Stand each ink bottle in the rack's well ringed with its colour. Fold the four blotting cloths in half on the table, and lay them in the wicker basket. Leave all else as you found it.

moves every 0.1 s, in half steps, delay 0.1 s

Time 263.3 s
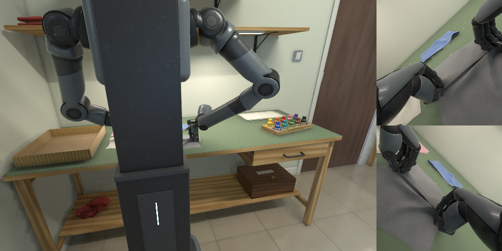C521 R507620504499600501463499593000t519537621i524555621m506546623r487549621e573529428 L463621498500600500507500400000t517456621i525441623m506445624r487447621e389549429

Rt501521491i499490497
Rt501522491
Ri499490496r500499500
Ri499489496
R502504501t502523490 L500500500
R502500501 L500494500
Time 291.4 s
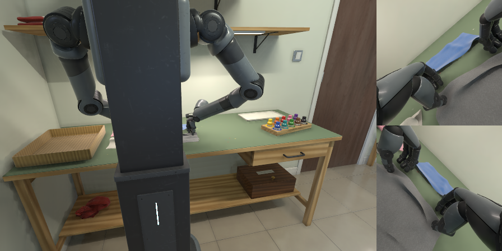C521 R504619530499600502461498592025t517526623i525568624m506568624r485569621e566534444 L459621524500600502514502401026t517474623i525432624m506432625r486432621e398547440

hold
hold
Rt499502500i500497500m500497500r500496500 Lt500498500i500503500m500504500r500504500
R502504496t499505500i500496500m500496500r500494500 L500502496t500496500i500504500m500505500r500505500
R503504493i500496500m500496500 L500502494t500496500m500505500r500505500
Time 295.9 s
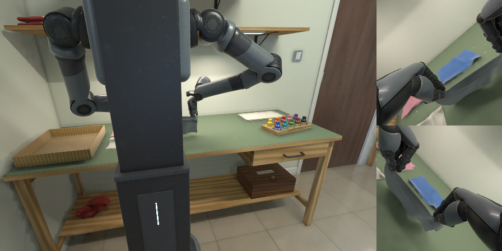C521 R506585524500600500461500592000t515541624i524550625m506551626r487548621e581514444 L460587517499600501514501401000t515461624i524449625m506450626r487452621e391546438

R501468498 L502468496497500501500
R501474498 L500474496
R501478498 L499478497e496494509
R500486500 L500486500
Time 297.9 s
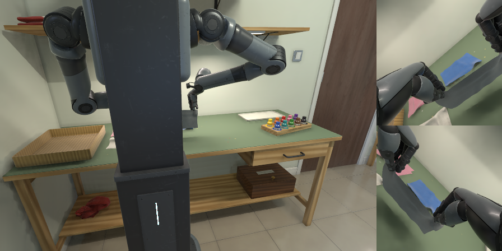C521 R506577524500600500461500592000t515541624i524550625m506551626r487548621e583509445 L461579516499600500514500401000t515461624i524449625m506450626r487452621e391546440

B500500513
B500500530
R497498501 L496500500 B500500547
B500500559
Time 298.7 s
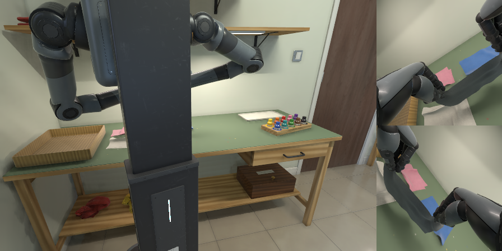C521 R470577530500600500437500577000t515542624i524549625m506551626r487548621e567510476 L429579510499600500541500409000t515461624i524449625m506450626r487452621e384546417

B500500559
B500500547
B500500533
R504500500 B500500517
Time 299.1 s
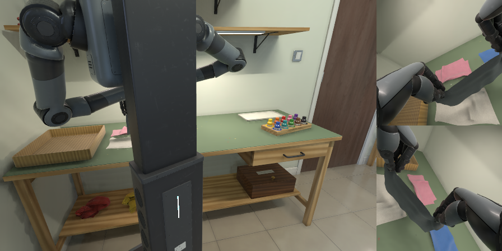C521 R451577529500600500426500567000t515542624i524549624m506551626r487548621e555510490 L413579503499600500554500416000t515461624i524449625m506450626r487452621e382546405

L504500502
R506498500
hold
R500500500
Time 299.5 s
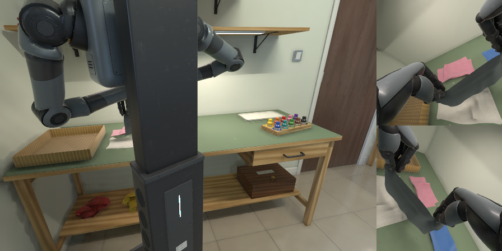C521 R451577529500600500425500567000t515542624i524549624m506551626r487548621e555509490 L413579503499600500555500416000t515461624i524449625m506450626r487452621e382546405

hold
hold
hold
R500500500
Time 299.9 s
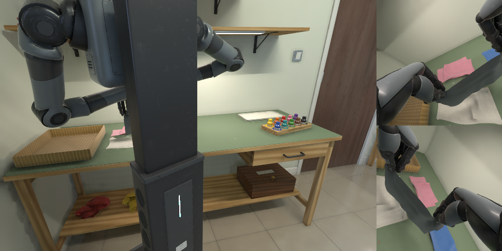C521 R451577529500600500425500567000t515542624i524549624m506551626r487548621e555509490 L413579503499600500555500416000t515461624i524449625m506450626r487452621e382546405

R496498498 L496498498
R492496494 L493496497501500498500
R485492489 L485494494
R478488486 L479490489
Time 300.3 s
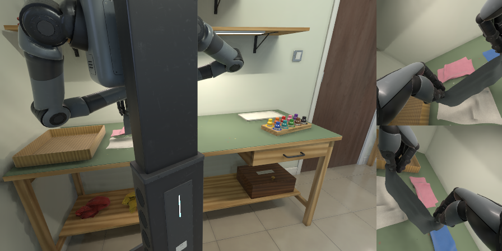C521 R449576528500600500425500567000t515542624i524549624m506551626r487548621e554510491 L411578503500600500555500416000t515461624i524449625m506450626r487452621e382546403

R468484482500502500500 L469486485500502500500
R462482477 L459482483500504500500
R455478472500504500500 L452478480500504500500
R448476469500504500500 L444476474500504500500
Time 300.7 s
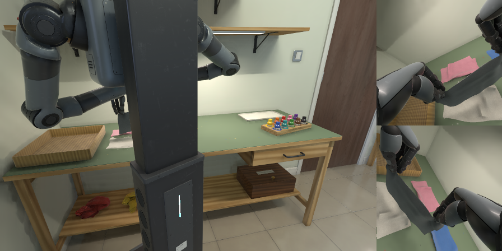C521 R441573523500600500427500568000t515542624i524549624m506551626r487548621e549516492 L403574499500600500553500415000t515461624i524449625m506450626r487452621e377544398

R438474463500504500500 L434474470500504500500e459482459
R431472458500506500500 L427472467500506500500e455478453
R424474453500506500500 L420474464500506500500e454474444
R420476449500506500500 L414476462500508500500
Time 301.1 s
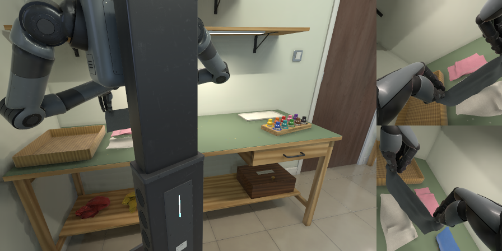C521 R427567514500600500430500571000t515542624i524549624m506551626r487548621e535527495 L388569492500600500550500413000t515461624i524449625m506450626r487452621e368540387

R417478445500508500500 L412478461500508500500
R417482445500508500500e398540509 L413482459500508500500
R417486445500508500500e396532506 L411488458499508502500
R417490445502508501500e395528497 L411490458499508502500
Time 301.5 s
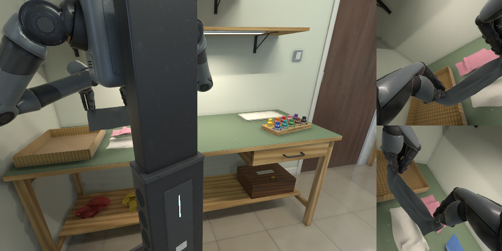C521 R409563503500600500434500575000t515542624i524549624m506551626r487548621e513536497 L369565483500600500544500410000t515461624i524449625m506450626r487452621e360532373

R418492443502510501500e394524490 L411492460500510500500
R418494442500510500500e396516484 L411494460500510500500
R418494443500508500500 L411494458500508500500
R418494443500508500500 L413494459502508501500
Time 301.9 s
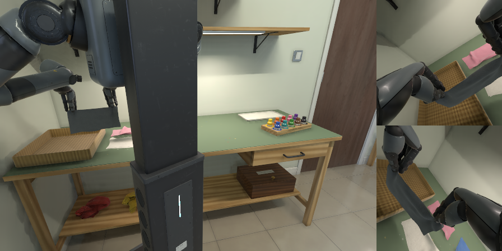C521 R391562490500600500440500580000t515542624i524549624m506551626r487548621e490540493 L349564474500600500538500407000t515461624i524449625m506450626r487452621e355522361

R418494443500510500500 L415494460502510501500e484442456
R419494444499510502500 L415494460500510500500
R421494445499508502500 L416494462500508500500
R426496449502508501500e419480466 L422496465500508500500
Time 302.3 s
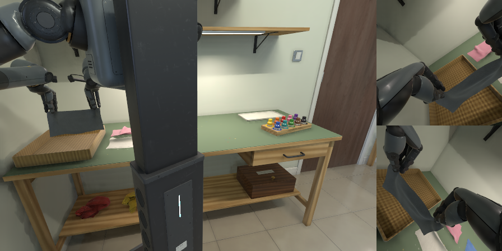C521 R372561476500600500446501584000t515542624i524549624m506551626r487548621e470538485 L329562464500600500530500405000t515461624i524449625m506450626r487452621e352510353

R434496455502508501500e428472476 L429496468500508500500
R443496461499508502500e436464488 L438496472500508500500
R450496468499506502500e445460496 L449496476500506500500
R460496472499504502500e453462498 L457496479499504502500
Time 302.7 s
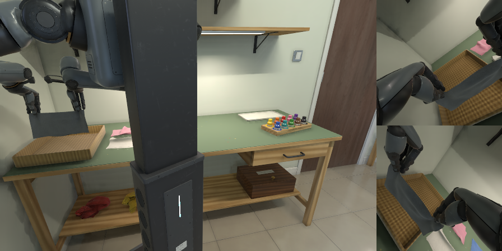C521 R361560469500600500450500587000t515542624i524549624m506551626r487548621e455531481 L317562458500600501525500403000t515461624i524449625m506450626r487452621e351503350

R468496478499504502500e462466501 L466498483499504502500
R475498483e469468502 L472496488
R482498490500502500500e479474504 L482496492500502500500
R492498494500502500500e486482503 L489498495
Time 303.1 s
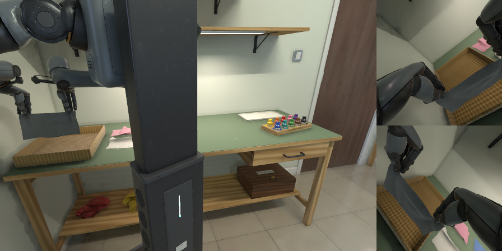C521 R355560465500600500452500588000t515542624i524549624m506551626r487548621e449524481 L311561455500600500523500403000t515461624i524449625m506450626r487452621e350501350

R496498498e494492504
hold
hold
hold
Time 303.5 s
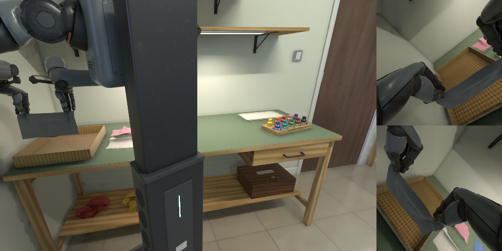C521 R354560464500600500453500588000t515542624i524549624m506551626r487548621e448523482 L310561455500600500523500403000t515461624i524449625m506450626r487452621e350501350

hold
hold
hold
hold
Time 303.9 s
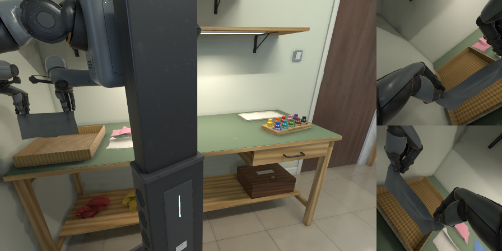C521 R354560464500600500453500588000t515542624i524549624m506551626r487548621e448523482 L310561455500600500523500403000t515461624i524449625m506450626r487452621e350501350

hold
hold
hold
hold
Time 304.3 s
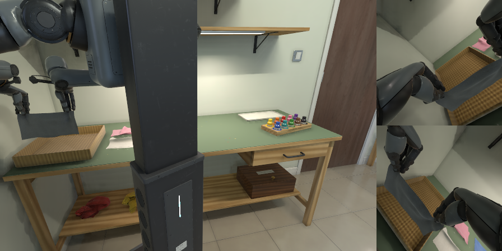C521 R354560464500600500453500588000t515542624i524549624m506551626r487548621e448523482 L310561455500600500523500403000t515461624i524449625m506450626r487452621e350501350

hold
L500500500
R500506500 L500506500
R500518500e500518500 L500518500e500516500
R501534498e500536500 L500534500e498532499
R500546500e500546500 L500546500e500544500
